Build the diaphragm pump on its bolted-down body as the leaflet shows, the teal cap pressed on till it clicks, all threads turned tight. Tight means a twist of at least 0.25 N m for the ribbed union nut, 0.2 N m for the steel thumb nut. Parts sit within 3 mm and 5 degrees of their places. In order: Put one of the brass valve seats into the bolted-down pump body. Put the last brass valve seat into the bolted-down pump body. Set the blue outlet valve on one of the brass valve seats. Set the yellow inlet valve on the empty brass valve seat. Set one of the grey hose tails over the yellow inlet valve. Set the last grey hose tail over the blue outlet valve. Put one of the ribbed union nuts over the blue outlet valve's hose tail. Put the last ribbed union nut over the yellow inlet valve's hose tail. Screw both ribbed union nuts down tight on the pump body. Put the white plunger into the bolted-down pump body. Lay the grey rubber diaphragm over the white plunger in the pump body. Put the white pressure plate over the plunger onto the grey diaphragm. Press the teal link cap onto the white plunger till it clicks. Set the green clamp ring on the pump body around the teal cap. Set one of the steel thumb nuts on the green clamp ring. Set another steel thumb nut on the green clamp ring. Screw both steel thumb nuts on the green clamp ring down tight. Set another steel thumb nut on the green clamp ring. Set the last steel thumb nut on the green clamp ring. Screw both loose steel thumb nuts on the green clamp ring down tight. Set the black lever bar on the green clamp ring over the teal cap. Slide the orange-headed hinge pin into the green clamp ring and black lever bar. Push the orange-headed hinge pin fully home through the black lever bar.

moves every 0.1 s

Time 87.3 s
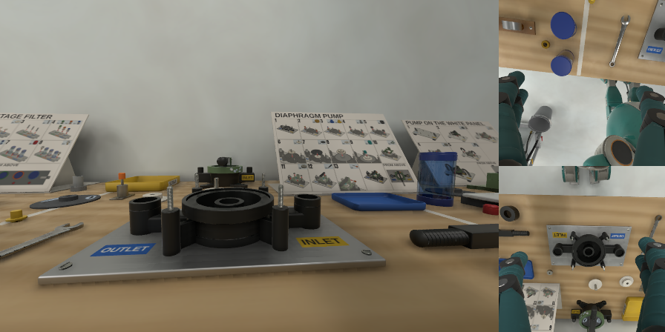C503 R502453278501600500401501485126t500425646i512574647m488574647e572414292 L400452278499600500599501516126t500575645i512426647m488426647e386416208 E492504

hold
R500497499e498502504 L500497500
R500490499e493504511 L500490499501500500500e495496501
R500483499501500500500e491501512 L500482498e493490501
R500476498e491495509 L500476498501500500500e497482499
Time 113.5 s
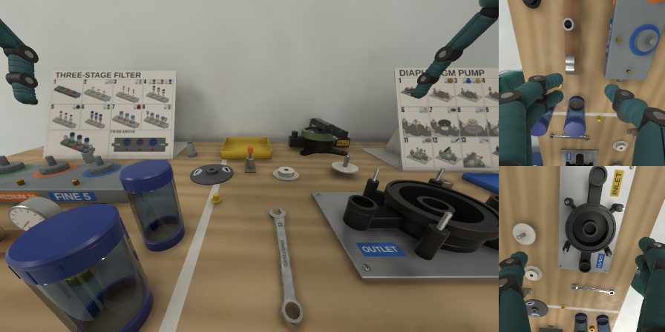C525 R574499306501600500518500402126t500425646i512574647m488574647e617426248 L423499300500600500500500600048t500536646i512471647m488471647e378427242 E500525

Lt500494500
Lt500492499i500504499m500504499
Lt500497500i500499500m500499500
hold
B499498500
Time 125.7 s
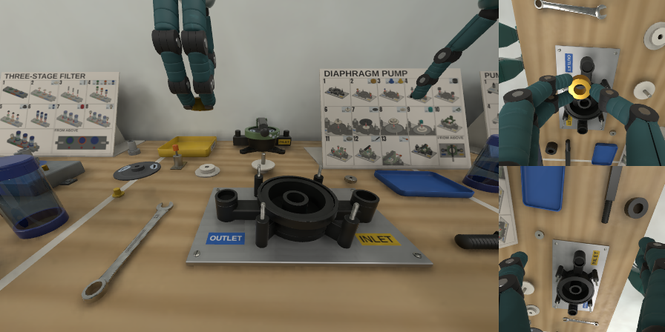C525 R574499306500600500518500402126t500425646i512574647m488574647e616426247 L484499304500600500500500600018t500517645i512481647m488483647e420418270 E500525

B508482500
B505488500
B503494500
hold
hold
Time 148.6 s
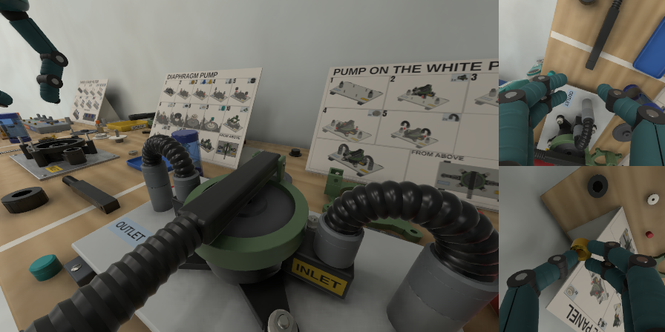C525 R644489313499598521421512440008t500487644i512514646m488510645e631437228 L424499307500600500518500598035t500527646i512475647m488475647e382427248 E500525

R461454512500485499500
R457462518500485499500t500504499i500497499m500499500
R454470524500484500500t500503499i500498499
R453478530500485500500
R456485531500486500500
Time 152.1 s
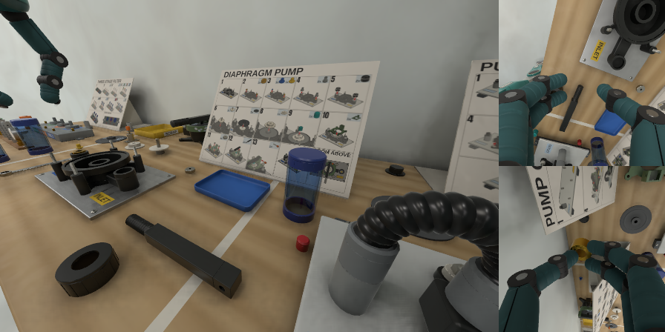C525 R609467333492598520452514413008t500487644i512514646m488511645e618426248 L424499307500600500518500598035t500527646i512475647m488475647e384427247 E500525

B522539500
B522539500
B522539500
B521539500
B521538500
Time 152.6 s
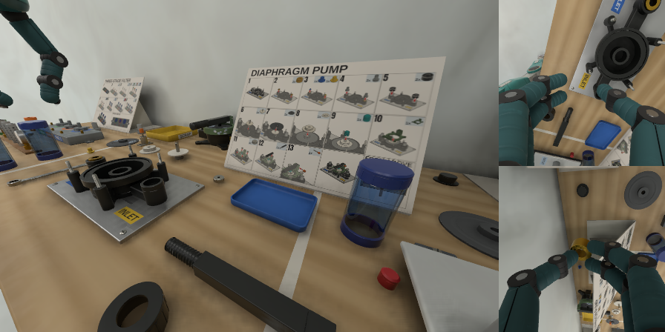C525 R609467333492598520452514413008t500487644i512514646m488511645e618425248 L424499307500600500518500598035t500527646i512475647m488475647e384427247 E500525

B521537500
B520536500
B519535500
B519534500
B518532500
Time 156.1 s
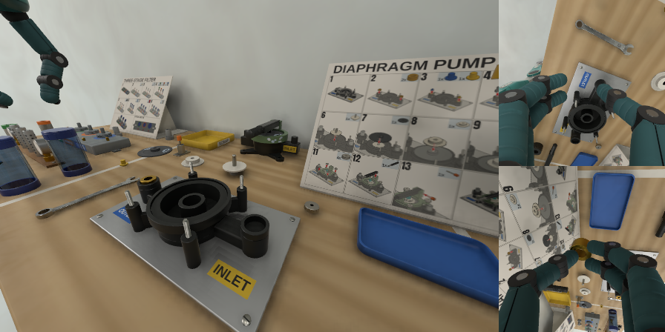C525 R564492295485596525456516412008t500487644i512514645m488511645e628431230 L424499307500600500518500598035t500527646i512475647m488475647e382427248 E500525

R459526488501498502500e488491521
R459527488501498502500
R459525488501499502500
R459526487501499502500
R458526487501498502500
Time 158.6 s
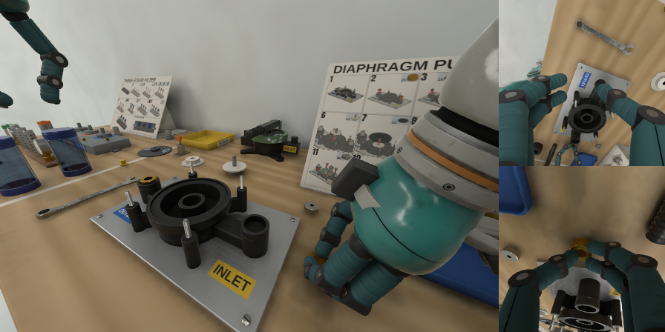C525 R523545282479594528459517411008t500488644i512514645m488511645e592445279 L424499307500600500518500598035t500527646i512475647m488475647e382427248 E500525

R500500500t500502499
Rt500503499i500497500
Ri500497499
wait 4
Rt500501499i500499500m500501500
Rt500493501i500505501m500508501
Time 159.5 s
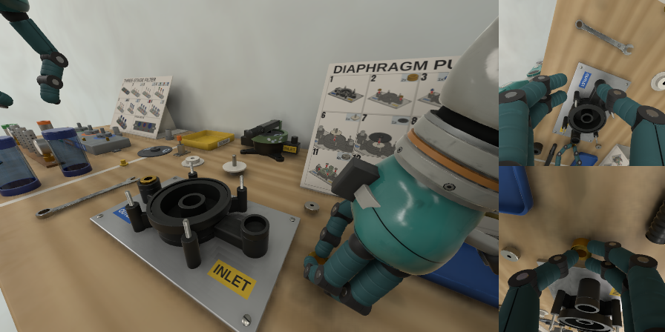C525 R523545282479594528458517411008t500488644i512514645m488511645e592445279 L424499307500600500518500598035t500527646i512475647m488475647e382427248 E500525

Rt500485501i500512501m500515501
Rt500484502i500514501m500516501
Rt500487501
R500498500t500494500
R500490501498501499500m500503500
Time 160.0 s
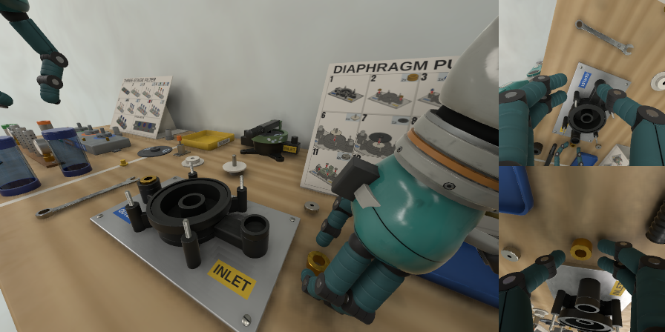C525 R523544282479594528458517411040t500471645i512527646m488527646e592444279 L424499307500600500518500598035t500527646i512475647m488475647e382427248 E500525

R500482502496500497500
R500483503491500493500
R499490503486500489500
R498493504484500488500
R498494504484500489500
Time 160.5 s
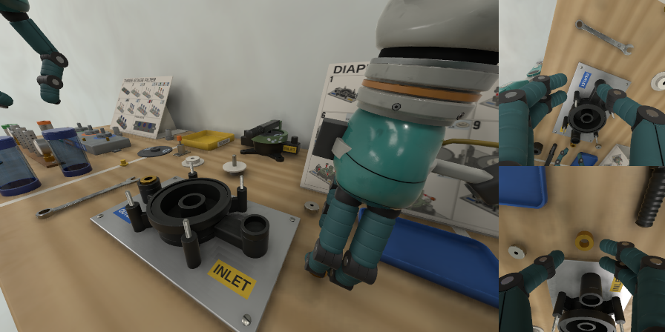C525 R523538283494599509460506409041t500470645i512529647m488529646e584432278 L424499307500600500518500598035t500527646i512475647m488475647e382427248 E500525

R499496501490500493500
hold
R500499499499500500500
R500500500
hold
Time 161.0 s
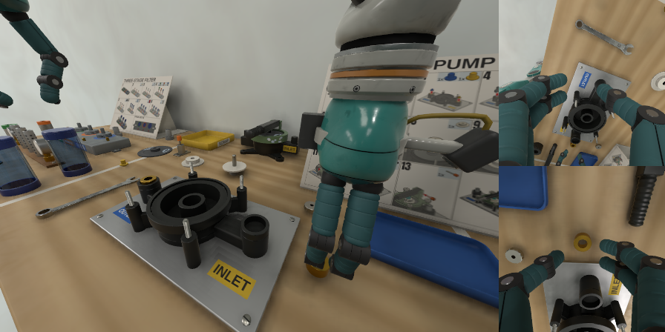C525 R523536283499600500460500408041t500470645i512529647m488529646e581432279 L424499307500600500518500598035t500527646i512475647m488475647e382427248 E500525

hold
hold
R500510500t500501500i500498500m500499500e493503503
R499521500501501499500t500505499i500496499m500496499
R498523500t500501500i500499500m500499500
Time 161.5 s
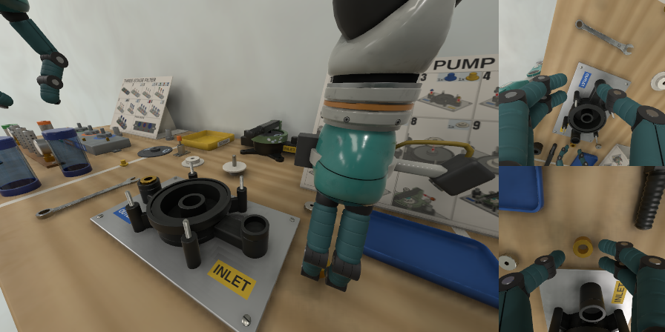C525 R523542283501600500459501409037t500472645i512526646m488527646e578433280 L424499307500600500518500598035t500527646i512475647m488475647e382427248 E500525

R499518501500500500500t500505499i500496499m500496499
R500510501t500499501i500501501m500500501
hold
hold
Rt500504500i500496500m500496500
Rt500505500i500494500m500495500
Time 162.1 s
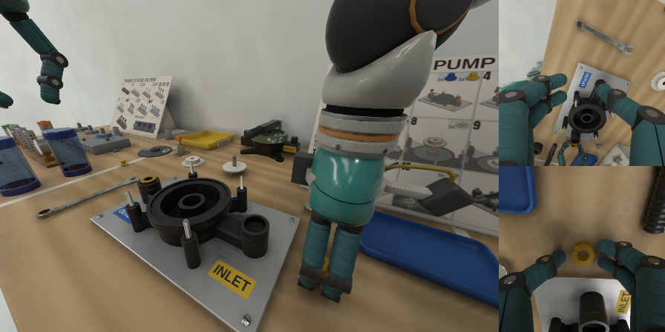C525 R522546284500600500459500409037t500473646i512527647m488526647e576437282 L424499307500600500518500598035t500527646i512475647m488475647e382427248 E500525

Rt500505500m500494500
Rt500505500i500494500m500495500
Rt500505500i500494500m500495500
Rt500505500i500494500m500494500
Rt500505500i500494500m500495500
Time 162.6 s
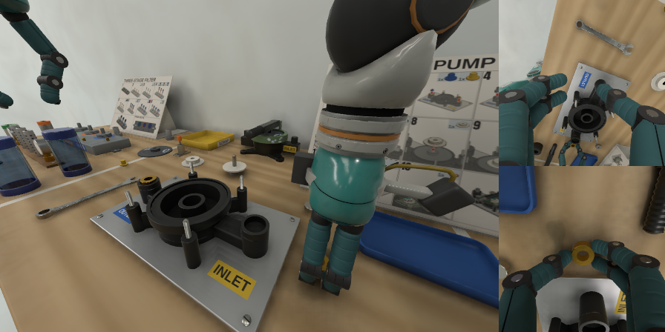C525 R522546284500600500460500409021t500480646i512518647m488518647e576437282 L424499307500600500518500598035t500527646i512475647m488475647e382427248 E500525

Rt500500499i500499500m500494500
Rt500503499i500497499m500498499
Rt500506498i500494498m500496498
Rt500510497i500492497m500495498
Rt500508497i500494497m500496498
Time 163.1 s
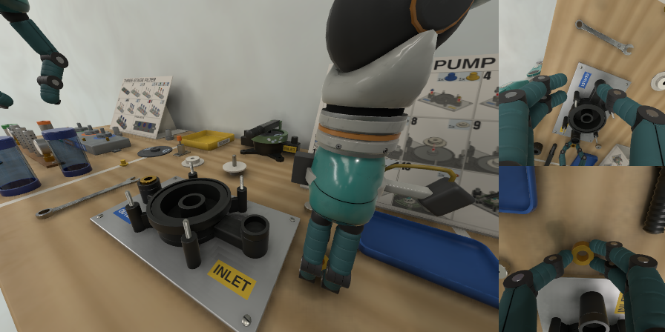C525 R522546284500600500459500409018t500481645i512517647m488516647e576437282 L424499307500600500518500598035t500527646i512475647m488475647e382427248 E500525

Rm500495498
Ri500494498
Rt500507498
hold
hold
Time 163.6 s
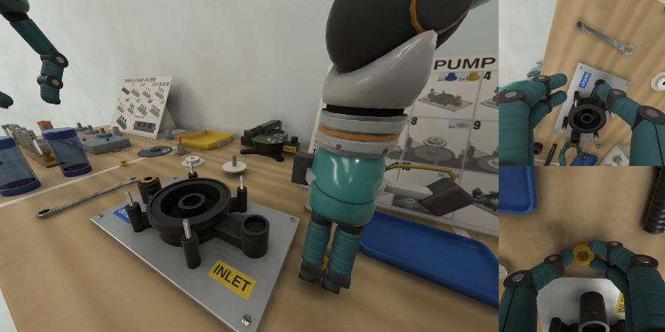C525 R522546284500600500459500409018t500482645i512517647m488516646e576437282 L424499307500600500518500598035t500527646i512475647m488475647e382427248 E500525

R500485500
R500468500
R500455500500503500500
R500449500500508500500
R498445501499513500500e510468478
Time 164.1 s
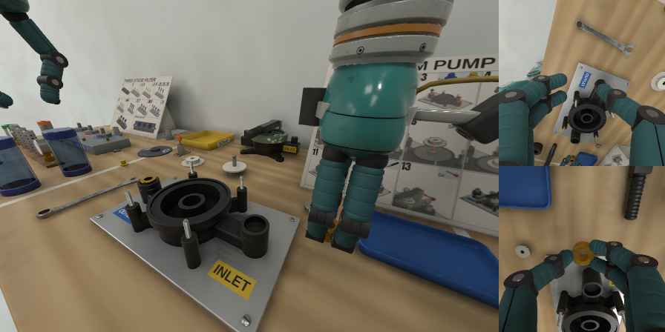C525 R522528284500600501454501411018t500482645i512517647m488516646e582426275 L424499307500600500518500598035t500527646i512475647m488475647e382427248 E500525

R493447502499518500500t500509497i500492498m500494498
R478459507499522499500t500510497m500493498
R463478511499522499500t500510496i500491497
R457502513499519500500
R462524512499515500500
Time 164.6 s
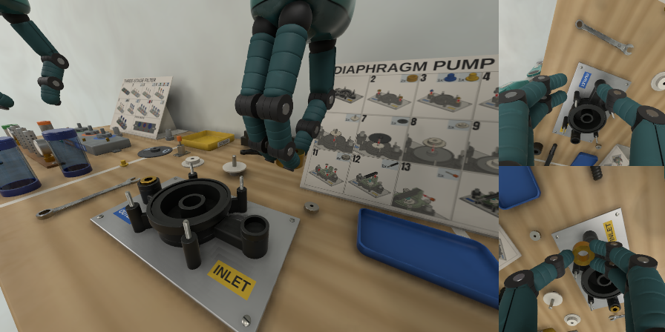C525 R509512288501600499425500434017t500482645i512517647m488516647e571418273 L424499307500600500518500598035t500527646i512475647m488475647e382427248 E500525

R478537507500508500500
R491540502
R498534500500500501500
R500525500500500501500
R501514500
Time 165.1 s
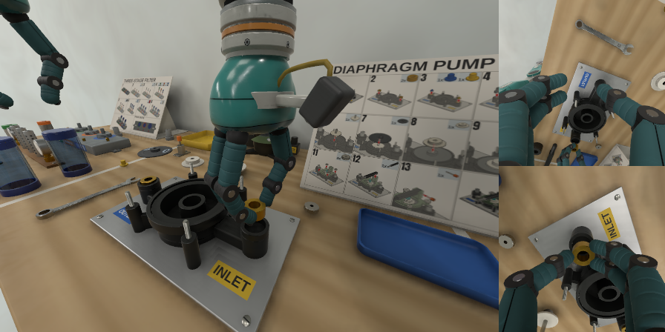C525 R502530290501600499420500440017t500482645i512517647m488516647e560428280 L424499307500600500518500598035t500527646i512475647m488475647e382427248 E500525

hold
hold
hold
R500500500
R500502501
R500504501499500501500
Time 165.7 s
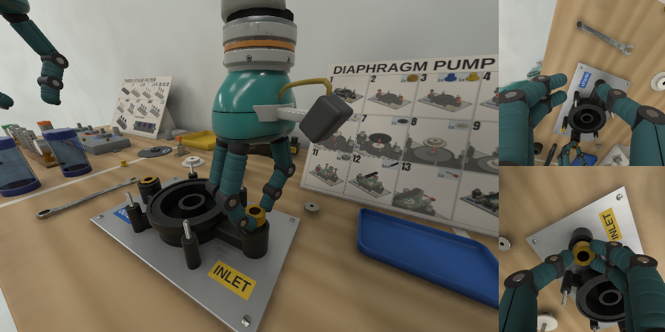C525 R502532290501600499420500440017t500482645i512517647m488516647e560428280 L424499307500600500518500598035t500527646i512475647m488475647e382427248 E500525

R501505501
R501505501499500501500
R500505501500500501500
R500505500
R500505499
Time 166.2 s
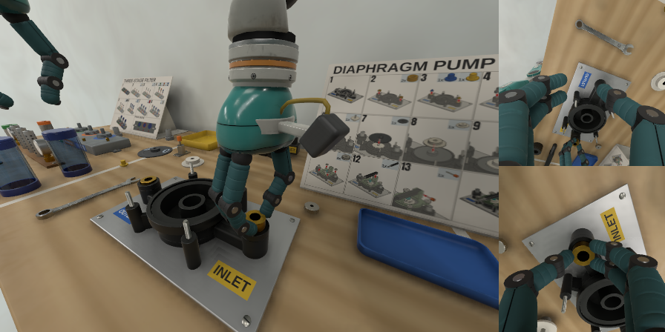C525 R503535290499600498420498440017t500482645i512517647m488516647e561431281 L424499307500600500518500598035t500527646i512475647m488475647e382427248 E500525

R500500500
hold
hold
hold
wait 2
Rt500509497i500492498 L502500500500503500500
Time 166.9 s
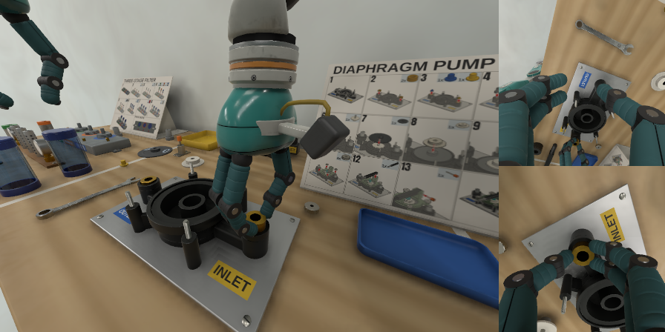C525 R503535290499600498420498440017t500482645i512516647m488516647e561431281 L424499307500600500518500598035t500527646i512475647m488475647e382427248 E500525

Rt500504499i500496499m500497499 L513500501500518500500t500507500i500492500m500492500
Rt500499500i500501500m500501500 L524500502500535500500
Rt500498500i500502500m500502500 L530500502500544500500
Rt500498500i500503500m500503500 L532500502501546500500m500497500e515498516
Rt500497500i500504500m500504500 L531501501501546500500e516498516
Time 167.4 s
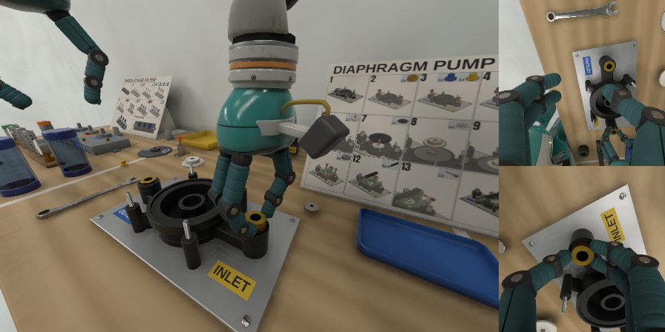C525 R503535290499600498420498440021t500479646i512518647m488518647e560431281 L437499308500600500572501569049t500533646i512467647m488467647e387427255 E500525

R500497500500501500500t500493500i500509500m500508500 L532500501500546499500e516501517
R500484500t500495500i500507500 L529500502500543499500e515502516
R500467500t500501500i500501500m500501500 L526499502500539499500
R501455500t500503500 L516500500500523500500
R502446500500502500500 L505500500501508500500
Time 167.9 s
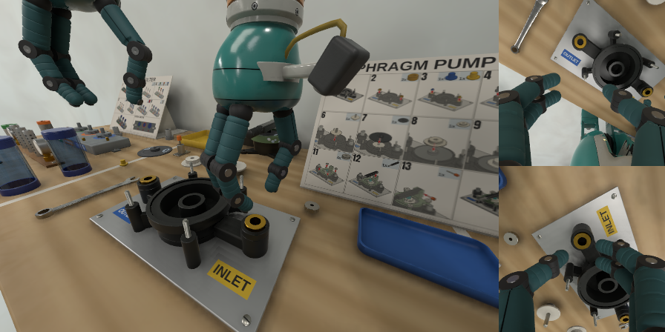C525 R503521290499600498420498440030t500476646i512523647m488523647e564424278 L451499309500600500600500505050t500534646i512467647m488467647e395427262 E500525

R513447501500504499500
R526455503500505499500
R540466505500505499500
R551475505500504499500
R555479505500504500500
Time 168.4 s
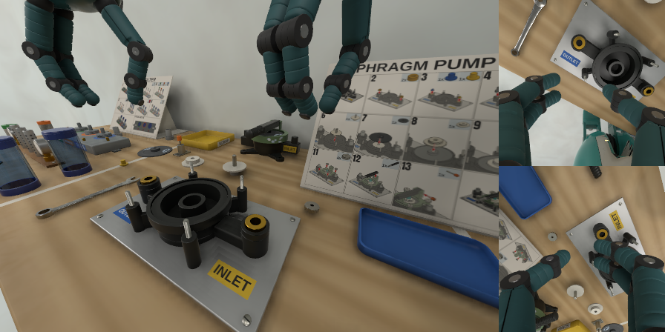C525 R519499292499600499415499447027t500477646i512522647m488522647e584415267 L451499309500600500600500504050t500534646i512467647m488467647e395427262 E500525

R556481506500504499500e544498473
R555481506500504499500
R554480505500504499500
R556481505500505499500
R556481506500505499500
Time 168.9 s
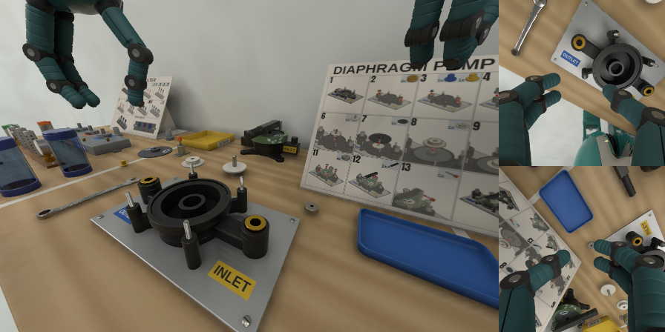C525 R546490294499600499412499453027t500477646i512522647m488522647e608417251 L451499309500600500600500504050t500534646i512467647m488467647e395427262 E500525

R555481505500504499500
R554481505500504498500e523508474
R555480505500505498500e520508475
R554480505500505499500e518510478
R553481504500504499500e514509482
